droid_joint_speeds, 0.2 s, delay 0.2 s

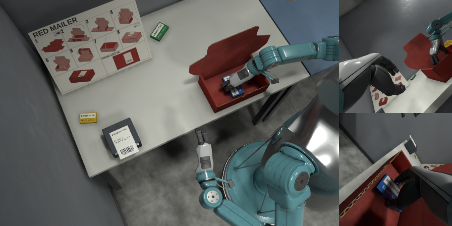R joints 35 29 -56 115 35 -66 -10, 410 -40 811, 18 -7 -98, 36 93 0, 50, tips 15 13 124, 21 78 125, 4 78 125. L joints -35 16 28 130 113 -45 -82, 335 259 930, 64 -45 -62, -51 36 -79, 40, tips 15 -19 124, 21 -74 125, 5 -74 125. Torso joints 301. Base. Camera 179 577 2122, 24 -24 -94, -71 -70 0

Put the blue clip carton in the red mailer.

[-0.02, -0.01, -0.01, -0.06, -0.01, 0.06, -0.03, 0.64, 0.000, 0.000, 0.000, 0.000, 0.000, 0.000, 0.000, 0.000, 0.000, 0.00, 0.00, 0.00, 0.00, 0.00, 0.00, 0.00, 0.59, 0.000, 0.000, 0.000, 0.000, 0.000, 0.000, 0.000, 0.000, 0.000, 0.000, 0.000, 0.000, 0.00]
